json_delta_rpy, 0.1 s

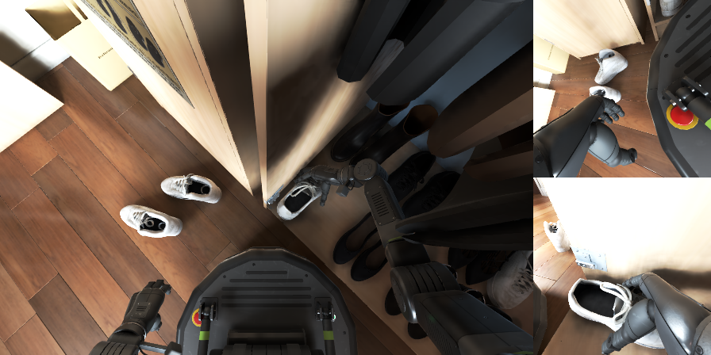R 453 -151 81, -43 29 -85, 73 67 -14, 96, tips 15 -13 123, 21 106 124, 4 107 125, -13 107 122, -27 101 104. L 112 288 169, -33 12 -94, -94 1 33, 63, tips 15 -8 124, 21 -86 125, 4 -86 125, -13 -86 122, -27 -88 110. Base. Head 0 46. Camera 312 0 871, 23 0 -97, 0 -100 0

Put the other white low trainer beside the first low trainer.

{"right": {"position": {"x": -1.2, "y": 1.3, "z": -8.3}}}
